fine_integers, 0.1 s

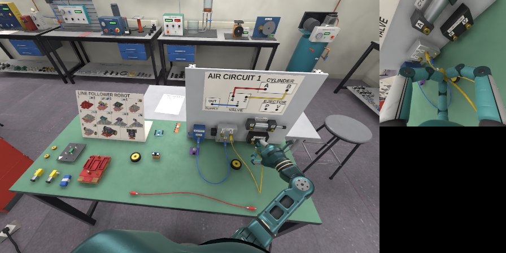R 622 84 172, 49 59 -64, -31 -57 -76, 9, tips 0 -7 132, 14 8 137, -14 8 137. Base. Head 41 46. Camera 92 53 772, 53 45 -72, 65 -76 0
62233,8402,17205,-22144,6463,-4229,874,0,-657,13175,1354,782,13677,-1368,790,13688,0,0,0,7089,8002

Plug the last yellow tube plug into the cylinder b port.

66354,5466,17799,-21664,8043,-4623,0,0,-642,13162,209,185,12849,-225,194,12853,15,0,0,7086,8002
